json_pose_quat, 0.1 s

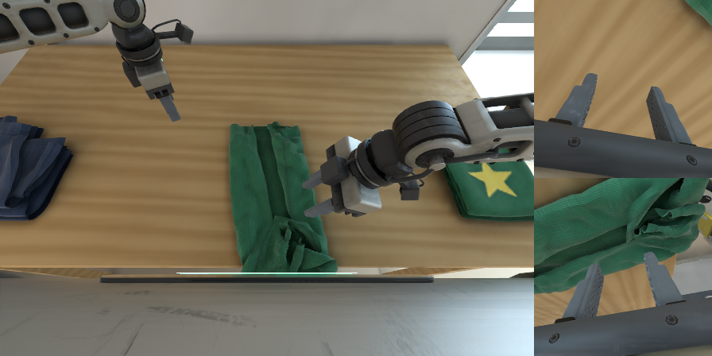R 270 -83 112, 0 49 -87, -100 1 0, 46. L 494 220 121, 0 -1 -100, -91 -42 0, 56. Base. Head 0 62. Camera 104 0 502, 47 0 -88, 0 -100 0
{"right": {"position": [0.270, -0.083, 0.112], "rotation": [0.178, -0.681, 0.688, 0.178], "gripper": 0.046}, "left": {"position": [0.494, 0.220, 0.121], "rotation": [0.004, 0.842, -0.540, 0.005], "gripper": 0.056}, "base": [0.000, 0.000, 0.000], "head": [-0.001, 1.081]}

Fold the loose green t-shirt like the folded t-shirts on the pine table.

{"right": {"position": [0.317, -0.093, 0.118], "rotation": [0.145, -0.689, 0.695, 0.145], "gripper": 0.048}, "left": {"position": [0.500, 0.203, 0.118], "rotation": [0.007, 0.818, -0.575, 0.012]}}
